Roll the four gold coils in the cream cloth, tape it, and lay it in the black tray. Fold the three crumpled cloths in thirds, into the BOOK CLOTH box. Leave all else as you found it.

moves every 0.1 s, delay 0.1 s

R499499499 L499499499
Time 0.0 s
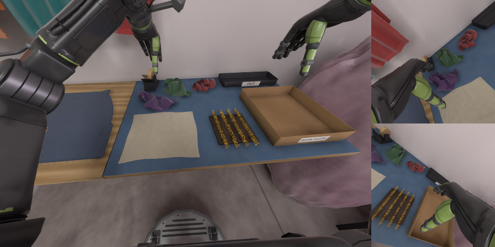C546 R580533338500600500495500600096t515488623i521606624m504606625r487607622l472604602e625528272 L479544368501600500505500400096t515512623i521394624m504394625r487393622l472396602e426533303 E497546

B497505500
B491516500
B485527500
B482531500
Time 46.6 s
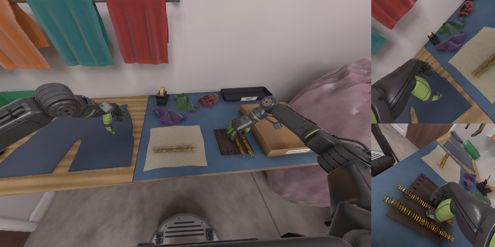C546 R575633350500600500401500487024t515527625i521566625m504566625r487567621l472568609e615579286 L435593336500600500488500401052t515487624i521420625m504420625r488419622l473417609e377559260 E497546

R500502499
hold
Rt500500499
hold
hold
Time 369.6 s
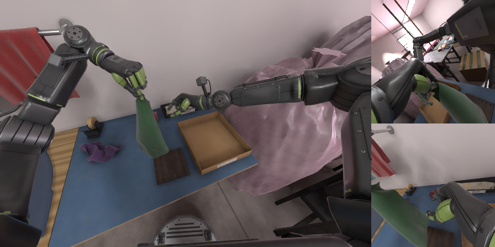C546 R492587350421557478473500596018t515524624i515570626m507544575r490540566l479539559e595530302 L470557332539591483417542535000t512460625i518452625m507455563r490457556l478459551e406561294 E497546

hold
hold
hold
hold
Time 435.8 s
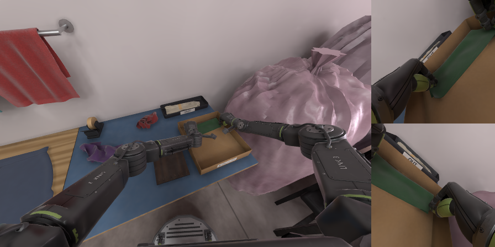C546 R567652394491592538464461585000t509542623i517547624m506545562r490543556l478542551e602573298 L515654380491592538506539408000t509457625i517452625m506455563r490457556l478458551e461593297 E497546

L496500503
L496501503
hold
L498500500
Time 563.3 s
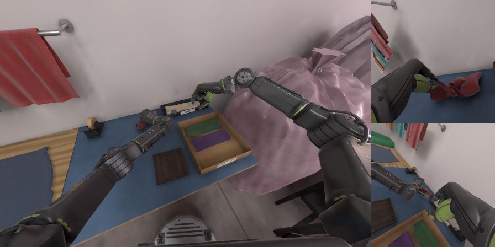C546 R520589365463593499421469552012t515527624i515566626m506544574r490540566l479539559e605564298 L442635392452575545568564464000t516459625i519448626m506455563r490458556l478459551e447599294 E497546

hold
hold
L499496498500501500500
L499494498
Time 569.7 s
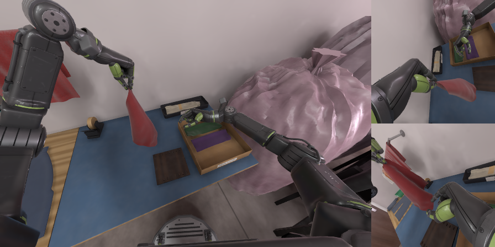C546 R504608352420526446444500583012t515527624i515566626m506544574r490540566l479539559e596590294 L454557350493600506434500425000t510457624i516448626m506455563r490457556l478459551e403561292 E497546

hold
hold
hold
hold
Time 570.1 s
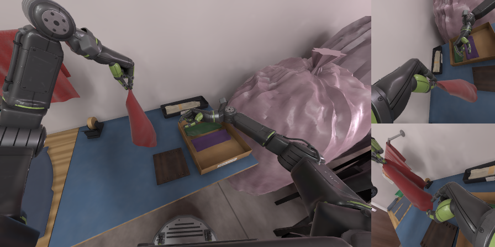C546 R504608352420526446444500583012t515527624i515566626m506544574r490540566l479539559e596590294 L454557350493600506434500425000t510457624i516448626m506455563r490457556l478459551e403561292 E497546

hold
hold
hold
hold
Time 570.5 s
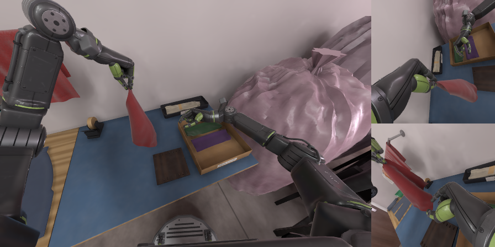C546 R504608352420526446444500583012t515527624i515566626m506544574r490540566l479539559e596590294 L454557350493600506434500425000t510457624i516448626m506455563r490457556l478459551e403561292 E497546

hold
hold
hold
hold
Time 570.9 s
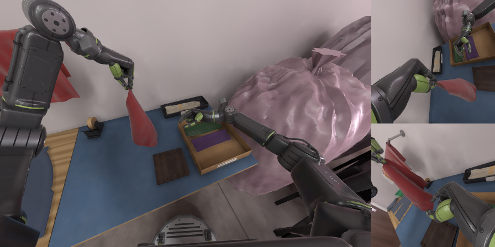C546 R504608352420526446444500583012t515527624i515566626m506544574r490540566l479539559e596590294 L454557350493600506434500425000t510457624i516448626m506455563r490457556l478459551e403561292 E497546

hold
hold
hold
hold
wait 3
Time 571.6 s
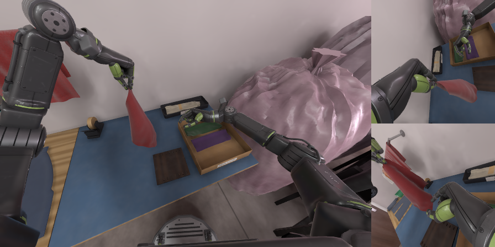C546 R504608352420526446444500583012t515527624i515566626m506544574r490540566l479539559e596590294 L454557350493600506434500425000t510457624i516448626m506455563r490457556l478459551e403561292 E497546

hold
hold
hold
hold
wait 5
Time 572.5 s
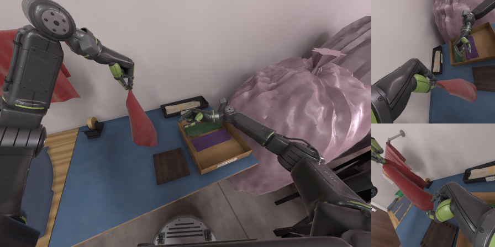C546 R504608352420526446444500583012t515527624i515566626m506544574r490540566l479539559e596590294 L454557350493600506434500425000t510457624i516448626m506455563r490457556l478459551e403561292 E497546

L501498498500501500500
L501498498500503500500
L502498497500506501500
L503499496501509501500
L504499496501512501500
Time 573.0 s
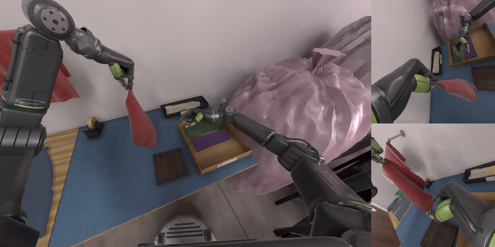C546 R504608352420526446444500583012t515527624i515566626m506544574r490540566l479539559e596590294 L454556349493600506431500428000t510457624i516448626m506455563r490457556l478459551e403561292 E497546

L504499496500514501500
L504498495500516501500
L504498495500516501500
L504498494501516502500
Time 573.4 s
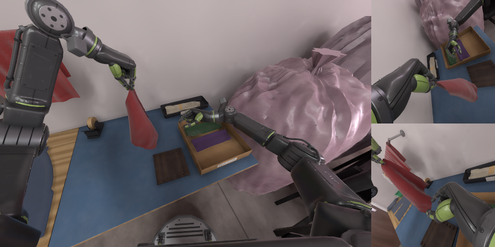C546 R504608352420526446444500583012t515527624i515566626m506544574r490540566l479539559e596590294 L455556348493599508418499443000t509457624i517448626m506455563r490457556l478459551e404561293 E497546

L504498494501515502500e500493501
L504498495500515501500e499492500
L503498495500515501500e501494501
L504499495500516501500e501493501
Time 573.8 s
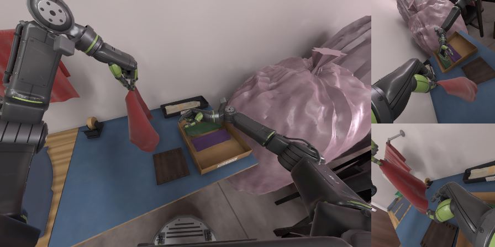C546 R504607352420526446444500583012t515527624i515566626m506544574r490540566l479539559e596590294 L457556346493599511407497464000t509457624i517449626m506455563r490457556l478459551e404559294 E497546

L504499495500516502500e501491501
L504498495501516502500e503490503
L504498494501516501500e502492502
L504498494500515501500e502491502
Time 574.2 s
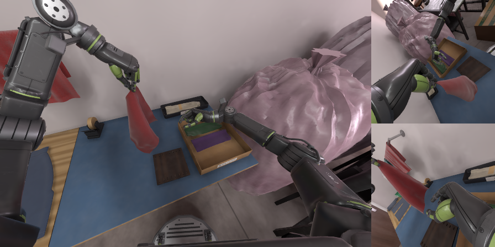C546 R504608352420526446444500583012t515527624i515566626m506544574r490540566l479539559e596590294 L459556345493599513401495488000t509457624i517449625m506455563r490457556l478459551e405556294 E497546

L504498495500515501500e505493505
Re498500501 L504498495500515501500e506492504
Re498500501 L504499495500515501500e504490502
L503498496501513501500e501488500
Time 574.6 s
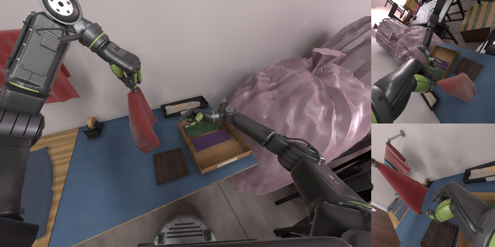C546 R504607352420526446444500583012t515527624i515566626m506544574r490540566l479539559e596590294 L460555343495599514401493511000t508457624i517450625m506455563r490457556l478459551e406552295 E497546

L503499496501510501500e502490501
L502499497500507501500e503492502
L501499498500504501500
L501498498500502500500
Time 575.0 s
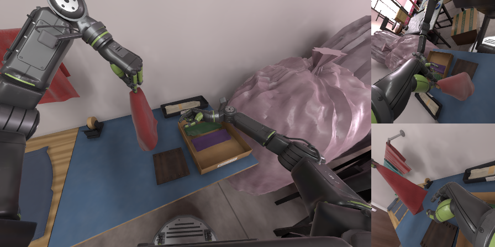C546 R504607352420526446444500583012t515527624i515566626m506544574r490540566l479539559e596590294 L462555342495599516404491526000t508457624i517450625m506455563r490457556l478459551e406548295 E497546

L500500498
hold
hold
hold
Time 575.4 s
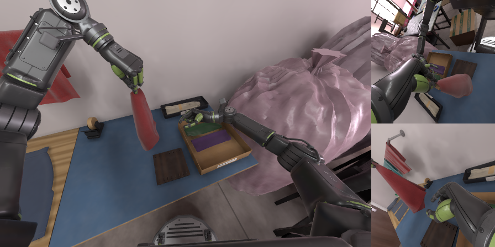C546 R504608352420526446444500583012t515527624i515566626m506544574r490540566l479539559e596590294 L462556342496599516404491528000t508457624i517450625m506455563r490457556l478459551e407548295 E497546

hold
hold
hold
hold
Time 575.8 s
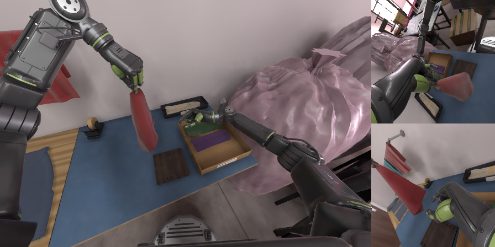C546 R504608352420526446444500583012t515527624i515566626m506544574r490540566l479539559e596590294 L462556342496599516404491528000t508457624i517450625m506455563r490457556l478459551e406548295 E497546

hold
hold
hold
hold
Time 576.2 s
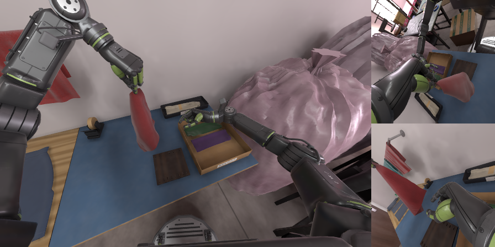C546 R504608352420526446444500583012t515527624i515566626m506544574r490540566l479539559e596590294 L462556342496599516404491528000t508457624i517450625m506455563r490457556l478459551e406548295 E497546

hold
hold
hold
hold
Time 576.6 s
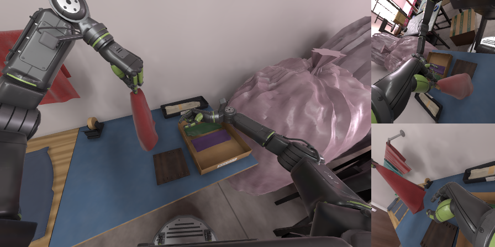C546 R504608352420526446444500583012t515527624i515566626m506544574r490540566l479539559e596590294 L462556342496599516404491528000t508457624i517450625m506455563r490457556l478459551e406548295 E497546

hold
hold
hold
hold
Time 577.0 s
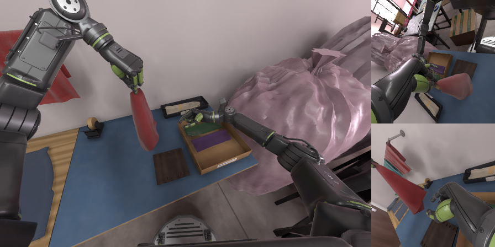C546 R504608352420526446444500583012t515527624i515566626m506544574r490540566l479539559e596590294 L462556342496599516404491528000t508457624i517450625m506455563r490457556l478459551e406548295 E497546

hold
hold
hold
hold
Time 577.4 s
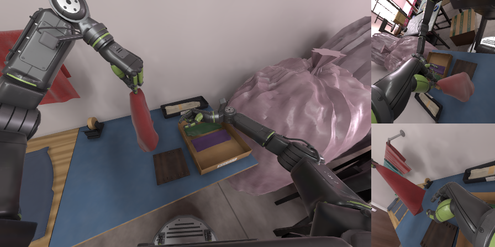C546 R504608352420526446444500583012t515527624i515566626m506544574r490540566l479539559e596590294 L462556342496599516404491528000t508457624i517450625m506455563r490457556l478459551e406548295 E497546

hold
hold
hold
hold
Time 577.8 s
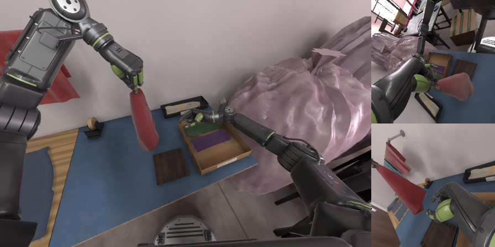C546 R504608352420526446444500583012t515527624i515566626m506544574r490540566l479539559e596590294 L462556342496599516404491528000t508457624i517450625m506455563r490457556l478459551e406548295 E497546

hold
hold
hold
hold
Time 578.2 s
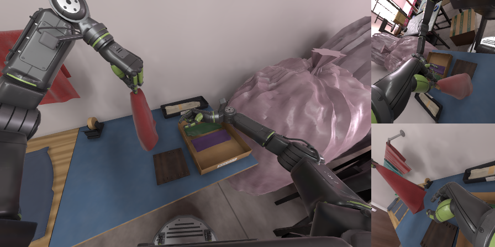C546 R504608352420526446444500583012t515527624i515566626m506544574r490540566l479539559e596590294 L462556342496599516404491528000t508457624i517450625m506455563r490457556l478459551e406548295 E497546

hold
hold
hold
hold
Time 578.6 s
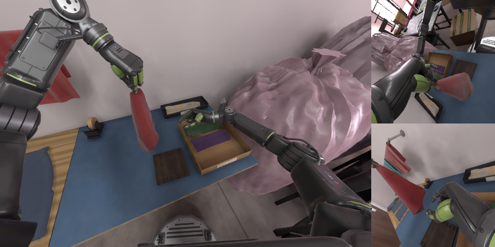C546 R504608352420526446444500583012t515527624i515566626m506544574r490540566l479539559e596590294 L462556342496599516404491528000t508457624i517450625m506455563r490457556l478459551e406548295 E497546

hold
hold
hold
hold
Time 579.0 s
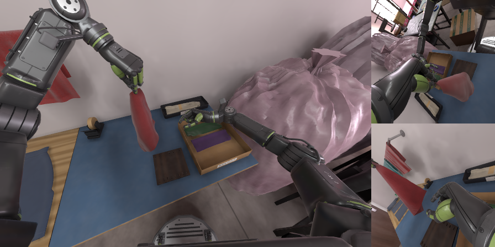C546 R504608352420526446444500583012t515527624i515566626m506544574r490540566l479539559e596590294 L462556342496599516404491528000t508457624i517450625m506455563r490457556l478459551e406548295 E497546

hold
hold
hold
hold
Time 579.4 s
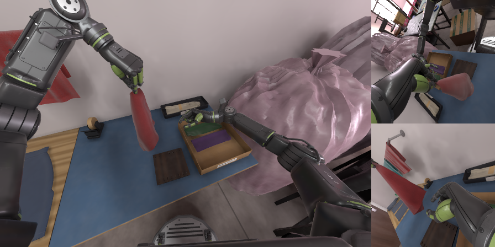C546 R504608352420526446444500583012t515527624i515566626m506544574r490540566l479539559e596590294 L462556342496599516404491528000t508457624i517450625m506455563r490457556l478459551e406548295 E497546

hold
hold
hold
hold
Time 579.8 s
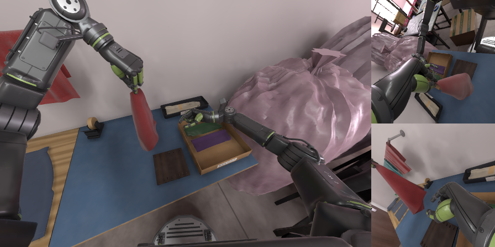C546 R504608352420526446444500583012t515527624i515566626m506544574r490540566l479539559e596590294 L462556342496599516404491528000t508457624i517450625m506455563r490457556l478459551e406548295 E497546

hold
hold
hold
hold
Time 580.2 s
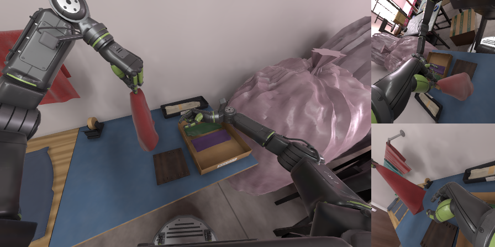C546 R504608352420526446444500583012t515527624i515566626m506544574r490540566l479539559e596590294 L462556342496599516404491528000t508457624i517450625m506455563r490457556l478459551e406548295 E497546

hold
hold
hold
hold
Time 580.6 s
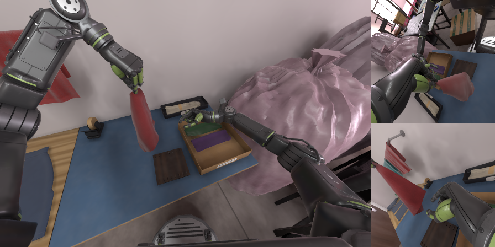C546 R504608352420526446444500583012t515527624i515566626m506544574r490540566l479539559e596590294 L462556342496599516404491528000t508457624i517450625m506455563r490457556l478459551e406548295 E497546

hold
hold
hold
hold
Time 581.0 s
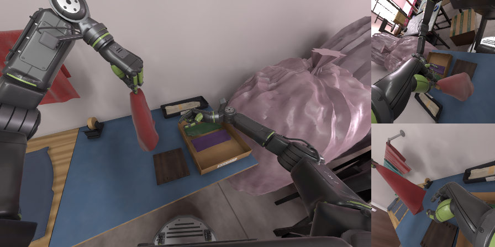C546 R504608352420526446444500583012t515527624i515566626m506544574r490540566l479539559e596590294 L462556342496599516404491528000t508457624i517450625m506455563r490457556l478459551e406548295 E497546

hold
hold
hold
hold
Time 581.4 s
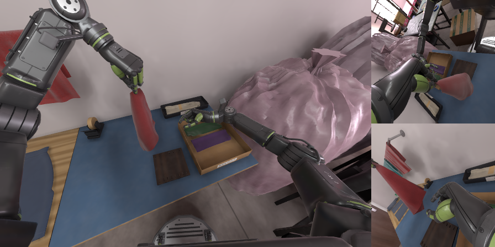C546 R504608352420526446444500583012t515527624i515566626m506544574r490540566l479539559e596590294 L462556342496599516404491528000t508457624i517450625m506455563r490457556l478459551e406548295 E497546

hold
hold
L500499498501501500500
hold
